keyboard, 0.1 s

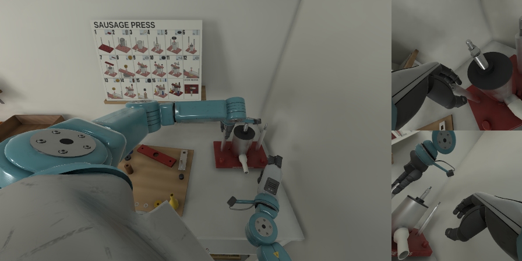R 253 470 325, 34 54 77, 37 -83 42, 40, tips 15 19 124, 21 74 125, 4 74 125. L 134 483 514, 1 100 0, 7 0 -100, 31, tips 14 -24 125, 24 -69 125, 6 -70 125. Base. Head 47 42. Camera 627, 0 67 74, 100 0 0

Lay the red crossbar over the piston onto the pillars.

-
